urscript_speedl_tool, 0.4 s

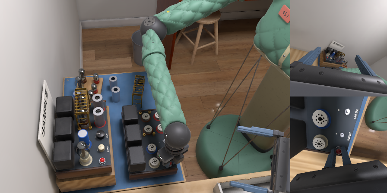R 140 992 462, 0 100 -1, 83 1 55, 19. L 232 542 271, -96 12 26, 20 -40 89, 110. Base. Camera 1061, 3 78 62, 100 -4 0

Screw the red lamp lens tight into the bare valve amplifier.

speedl(in_tool([0.000, 0.001, 0.000, -0.01, 0.01, 2.10]), a=5) # right
rq_move(223) # right
speedl(in_tool([0.000, 0.000, 0.000, 0.00, 0.00, 0.00]), a=5) # left
rq_move(0) # left
set_base([0.000, 0.000, 0.000])
